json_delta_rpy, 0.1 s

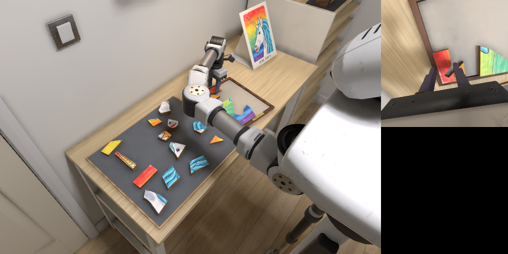R 766 -339 44, -1 1 -100, -99 14 1, 41. Base. Camera 188 458 842, 45 -49 -74, -74 -67 0

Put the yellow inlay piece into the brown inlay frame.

{"arm": {"position": {"x": 0.9, "y": 5.6, "z": 6.3}, "rotation": {"roll": 0.0, "pitch": 0.0, "yaw": -1.0}, "grip": 0.74}}
